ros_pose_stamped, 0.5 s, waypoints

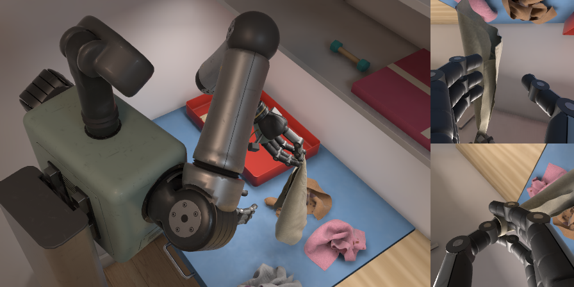R 485 -176 397, 21 -73 -65, -19 62 -76, 0, tips 0 -4 144, 23 -6 144, 0 10 150, -23 -6 143. L 414 -77 179, 81 -51 -29, 54 84 1, 50, tips 0 35 145, 23 -33 147, 0 -33 146, -23 -32 147. Base. Camera -284 -606 1349, 50 47 -73, 69 -73 1
right_pose: {position: {x: 0.4855, y: -0.1759, z: 0.3970}, orientation: {x: -0.130, y: 0.899, z: -0.415, w: 0.057}}
right_gripper: {position: 0.0000}
right_thumb: {thumb_x: 0.0000, thumb_y: -0.0042, thumb_z: 0.1438}
right_index: {index_x: 0.0230, index_y: -0.0062, index_z: 0.1435}
right_middle: {middle_x: 0.0000, middle_y: 0.0099, middle_z: 0.1501}
right_ring: {ring_x: -0.0230, ring_y: -0.0064, ring_z: 0.1433}
left_pose: {position: {x: 0.4143, y: -0.0772, z: 0.1787}, orientation: {x: 0.228, y: 0.769, z: -0.164, w: 0.575}}
left_gripper: {position: 0.0497}
left_thumb: {thumb_x: 0.0000, thumb_y: 0.0345, thumb_z: 0.1446}
left_index: {index_x: 0.0230, index_y: -0.0329, index_z: 0.1467}
left_middle: {middle_x: 0.0000, middle_y: -0.0328, middle_z: 0.1465}
left_ring: {ring_x: -0.0230, ring_y: -0.0325, ring_z: 0.1467}
base: {forward: 0.0000, left: 0.0000, turn_left: 0.000}

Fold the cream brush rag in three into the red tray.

right_pose: {position: {x: 0.4832, y: -0.1786, z: 0.3985}, orientation: {x: -0.096, y: 0.903, z: -0.417, w: 0.041}}
right_gripper: {position: 0.0004}
right_thumb: {thumb_x: 0.0000, thumb_y: 0.0086, thumb_z: 0.1376}
right_index: {index_x: 0.0230, index_y: -0.0073, index_z: 0.1429}
right_middle: {middle_x: 0.0000, middle_y: -0.0070, middle_z: 0.1429}
right_ring: {ring_x: -0.0230, ring_y: -0.0061, ring_z: 0.1432}
left_pose: {position: {x: 0.4151, y: -0.0896, z: 0.1767}, orientation: {x: 0.209, y: 0.768, z: -0.154, w: 0.586}}
left_gripper: {position: 0.0505}
left_thumb: {thumb_x: 0.0000, thumb_y: 0.0349, thumb_z: 0.1447}
left_index: {index_x: 0.0230, index_y: -0.0333, index_z: 0.1470}
left_middle: {middle_x: 0.0000, middle_y: -0.0327, middle_z: 0.1466}
left_ring: {ring_x: -0.0230, ring_y: -0.0327, ring_z: 0.1467}
base: {forward: -0.0002, left: -0.0002, turn_left: 0.001}
